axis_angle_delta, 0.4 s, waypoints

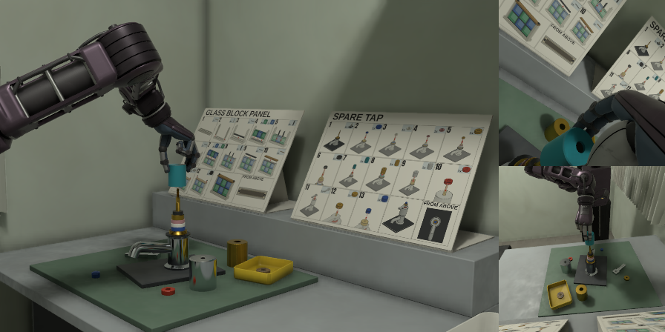R 557 -86 1052, 0 0 -100, 98 -19 0, 34, tips 13 15 104, 20 62 105, 5 61 105, -8 34 48, -18 34 43. Camera -186 -1143 1202, 67 74 -11, 74 -67 1

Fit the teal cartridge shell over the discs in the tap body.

position: 0.1 0.1 -4.5; gripper: 1.9; thumb: 0.1 1.6 -0.3; index: -0.1 -0.8 -0.1; middle: 0.0 -0.7 -0.2; ring: 0.0 -0.1 0.1; little: 0.0 0.0 0.0
